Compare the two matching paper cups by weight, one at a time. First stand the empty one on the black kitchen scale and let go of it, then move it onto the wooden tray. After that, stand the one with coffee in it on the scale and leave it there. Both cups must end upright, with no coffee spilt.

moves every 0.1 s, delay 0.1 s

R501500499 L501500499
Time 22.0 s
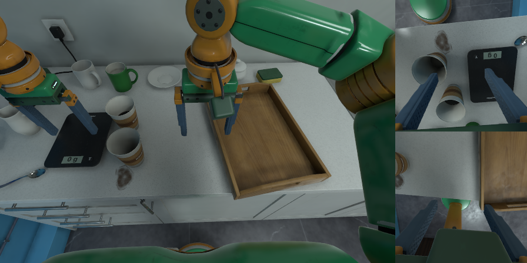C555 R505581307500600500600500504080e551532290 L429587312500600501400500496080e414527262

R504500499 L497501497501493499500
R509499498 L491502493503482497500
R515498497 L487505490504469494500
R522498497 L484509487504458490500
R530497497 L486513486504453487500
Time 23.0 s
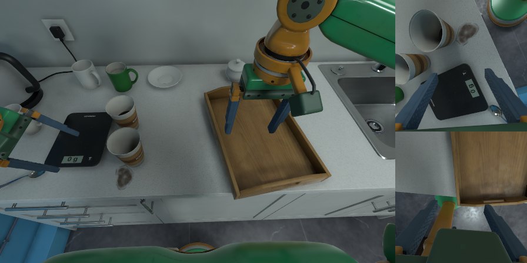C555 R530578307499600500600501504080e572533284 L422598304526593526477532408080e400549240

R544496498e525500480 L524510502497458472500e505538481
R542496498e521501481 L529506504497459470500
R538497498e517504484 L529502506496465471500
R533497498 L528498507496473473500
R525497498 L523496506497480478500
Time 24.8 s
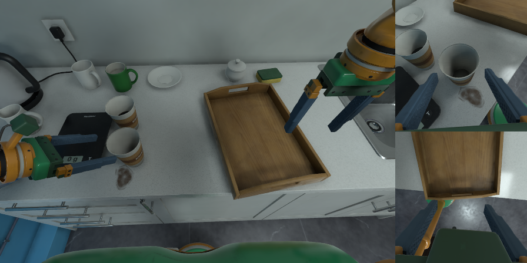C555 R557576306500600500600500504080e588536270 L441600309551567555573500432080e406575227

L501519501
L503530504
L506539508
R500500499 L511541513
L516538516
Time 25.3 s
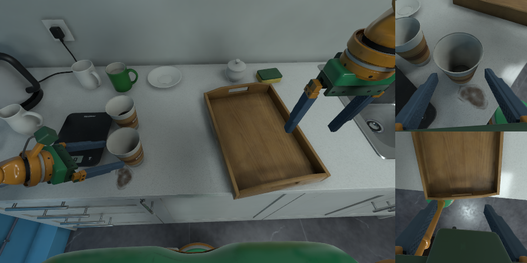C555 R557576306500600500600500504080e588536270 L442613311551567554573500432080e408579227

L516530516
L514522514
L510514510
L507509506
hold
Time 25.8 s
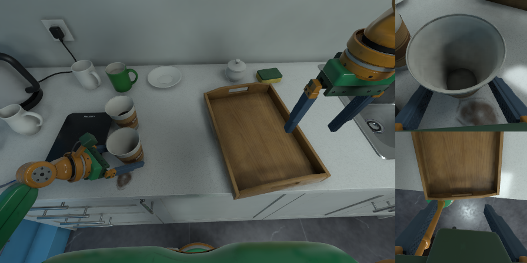C555 R557576306500600500600500504080e588536270 L450629319551567554573500432080e412586235

hold
hold
hold
L500500499500500500497
L500500499500500500496
hold
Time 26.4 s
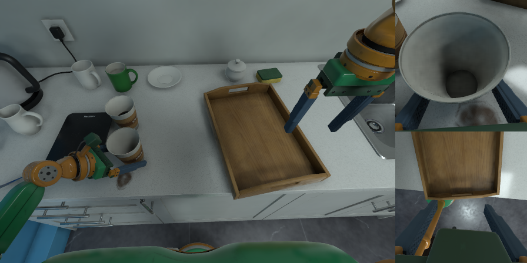C555 R557576306500600500600500504080e588536270 L451630320550567554573500432078e413587236

L501499499500500500497
hold
L500500499500500500497
hold
L500500499500500500497
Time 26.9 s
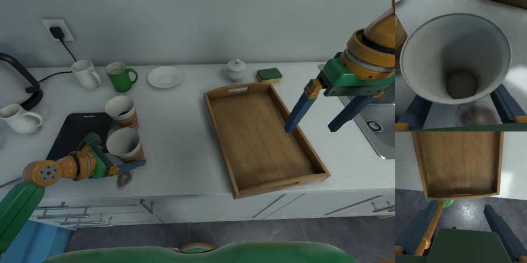C555 R557576306500600500600500504080e588536270 L451630320550567554573500432071e413587236

hold
hold
L500499499
L500496499
L496490497501499500497
L489484495500498500496
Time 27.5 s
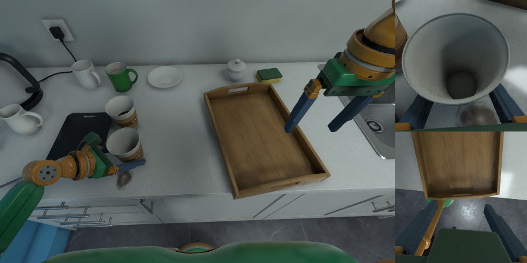C555 R557576306500600500600500504080e588536270 L450628320550567554573500432068e412586236

L476482493500495500509
L460484493500491500497
L450488497500488500496
L446492504500486500509
R500500499 L447496514500484501500
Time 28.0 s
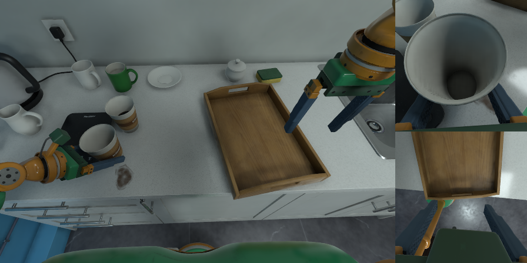C555 R557576306500600500600500504080e588536270 L435621317544567560581499442065e408580230

L449499523500484501509
L453501531500484501500
L459504538500484501500
L467506538501486501500
L477506533501489501500
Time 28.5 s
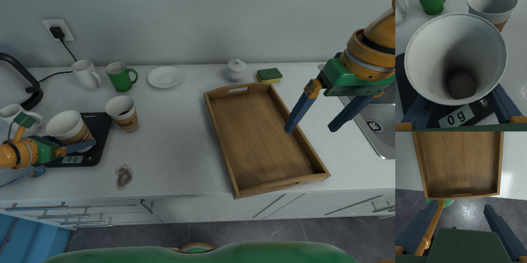C555 R557576306500600500600500504080e588536270 L407621333525567570595498468065e408580244

L487507525500492502500
L494508517500495502500
L498508510
L499507504501499500500
L500505500
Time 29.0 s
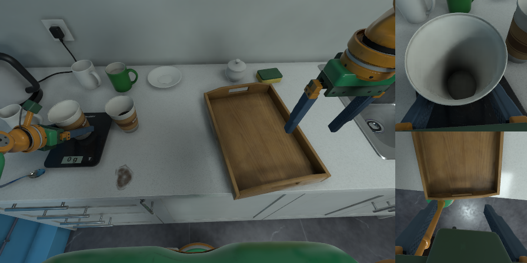C555 R557575305500600500600500504080e588536270 L402624343517567572597500477065e412581252

L501503498500500500509
L501501499
hold
hold
L501500499500500500509
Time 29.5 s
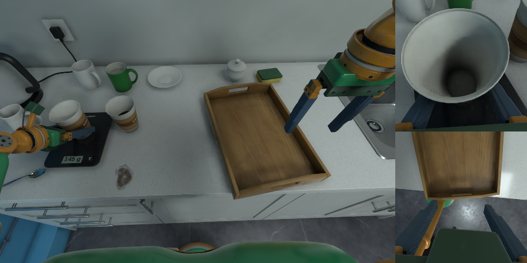C555 R557576305500600500600500504080e588536270 L402626343517567573597500478064e412582253

hold
hold
L500500499500500500516
hold
L501499499
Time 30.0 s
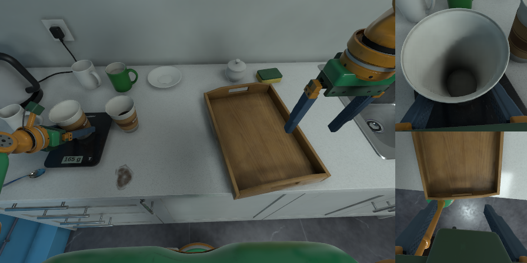C555 R557576305500600500600500504080e588536270 L401626343517567572597500478077e412582253

hold
L500497497
L499494493
L497488486
L495480477
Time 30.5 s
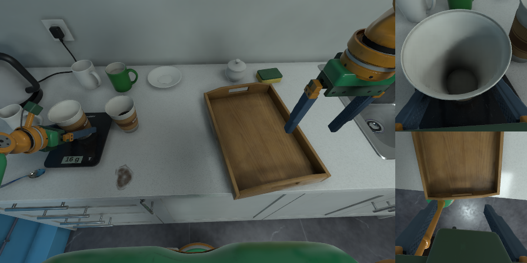C555 R557576305500600500600500504080e588536270 L401625342517567572597500478080e412581251

L496478475
L498483480
L499490488
L500496495
hold
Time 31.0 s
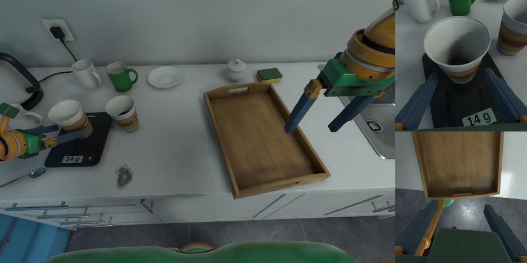C555 R557575306500600500600500504080e588536270 L399616333517567573597500478080e406576241

hold
hold
L502505506
L504511514
L506515519
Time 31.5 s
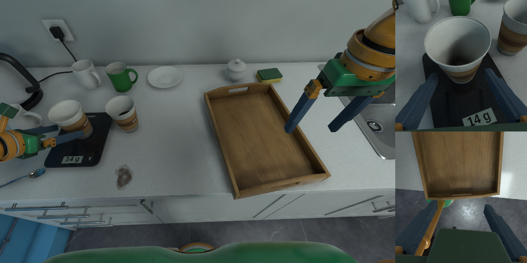C555 R557575305500600500600500504080e588536270 L399617334517567573597500478080e407577242

L506517519
L505514515
L503509510
L502504504
hold
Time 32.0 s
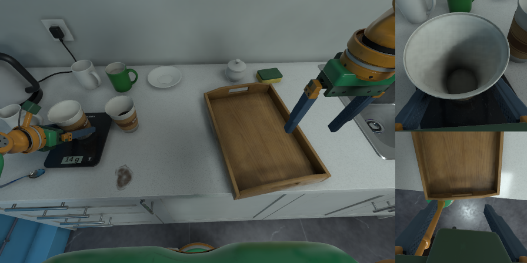C555 R557576305500600500600500504080e588536269 L401624343517567572597499477080e412581252

hold
hold
L500499499500500500497
hold
L501500499500500500497
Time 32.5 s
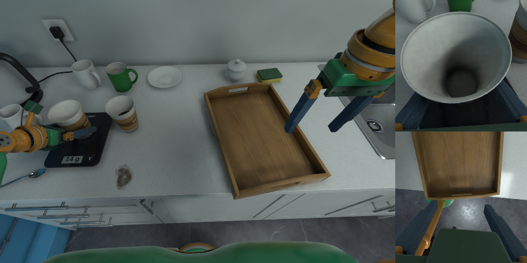C555 R557575305500600500600500504080e588536270 L402625343517567572597500478077e412581253

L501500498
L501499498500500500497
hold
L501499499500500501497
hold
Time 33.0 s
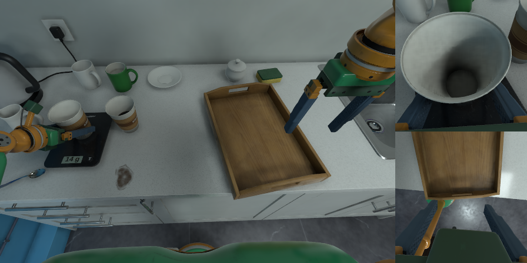C555 R557575305500600500600500504080e588536270 L402625343517567572597499478071e412581253

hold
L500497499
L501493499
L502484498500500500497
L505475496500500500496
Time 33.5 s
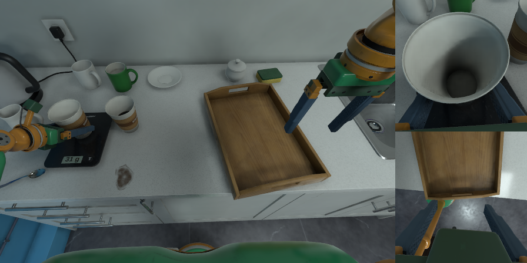C555 R557576305500600500600500504080e588536270 L402623343516567572597500478069e411581252

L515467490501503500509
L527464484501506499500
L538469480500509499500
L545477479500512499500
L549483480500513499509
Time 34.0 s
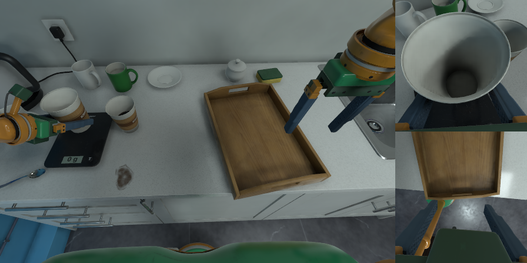C555 R557575305500600500600500504080e588536270 L412607338521567571596501471070e406575245

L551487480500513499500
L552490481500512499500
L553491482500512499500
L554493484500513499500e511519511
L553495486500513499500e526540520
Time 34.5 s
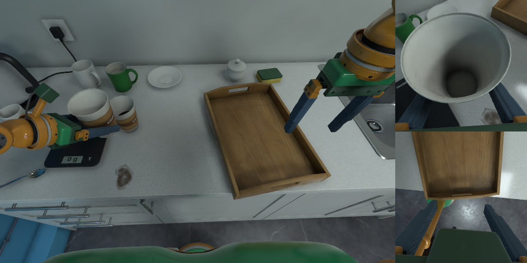C555 R557576305500600500600500504080e588536270 L439600328535567565588501452070e405573241

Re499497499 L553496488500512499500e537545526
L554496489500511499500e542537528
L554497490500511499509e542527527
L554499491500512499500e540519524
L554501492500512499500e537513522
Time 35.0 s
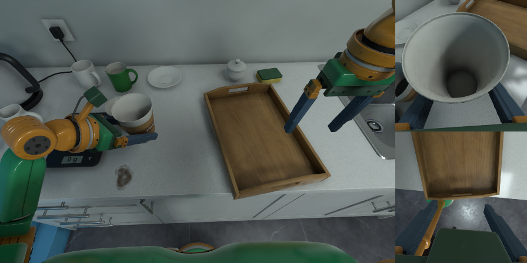C555 R557576305500600500600500504080e588535269 L468599323548567556575501434069e423592254

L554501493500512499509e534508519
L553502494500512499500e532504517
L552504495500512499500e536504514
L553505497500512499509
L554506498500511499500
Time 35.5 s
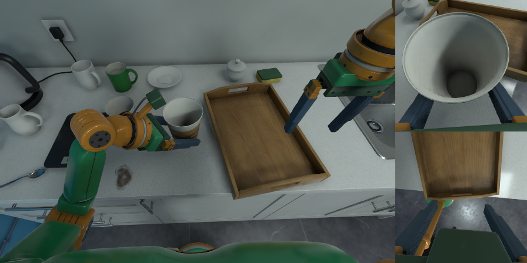C555 R557576305500600500600500504080e588535269 L496600320559567544560500420068e442597264

L552509500501511499500e524495512
L550511501501512499509
L549515503500512499500
L547519504500511499500
L542525505501510499509
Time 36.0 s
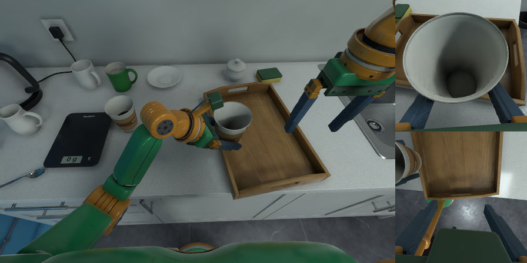C555 R557575305500600500600500504080e588535269 L528607322568568528539499408067e460592272

L535531506501508499500
L523532504501505499500
L511529502501502499509
L503524501
L499519500
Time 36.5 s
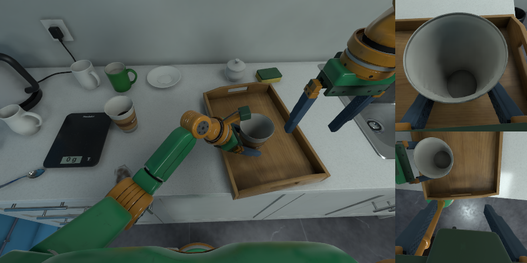C555 R557575305500600500600500504080e587535269 L541621324571567521528500404067e467591272

L498512499
L499507498500499500509
hold
hold
hold
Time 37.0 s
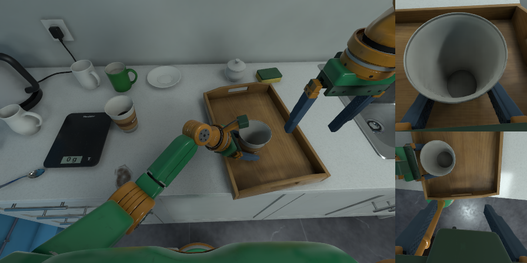C555 R557575305499600500600501504080e587535269 L542627324571567522529500404066e468592270

L498500499500500500509
hold
L499500499500500500514
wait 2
L499499499
L496496498
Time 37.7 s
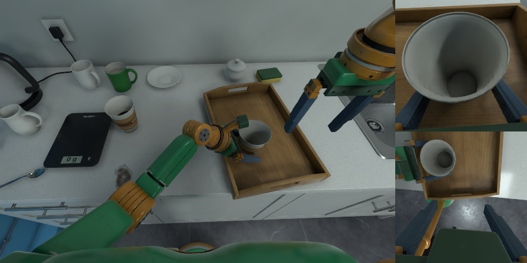C555 R557575305500600500600500504080e587535269 L542627324571567522529500404080e468591271

L492492496
L485487494
L478481493
L471474491e477503500
L464468489500499500500e473502501
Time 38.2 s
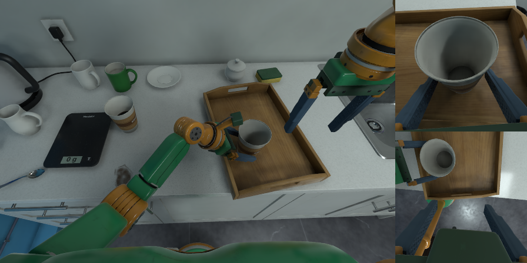C555 R557575305499600500600501504080e587534269 L534621322571567522530500405080e460594269

L459468492500496500500
L455472498500491500500
L451476504499487500500
L448480508499485500500e483502494
L446484510500485500500e485502493
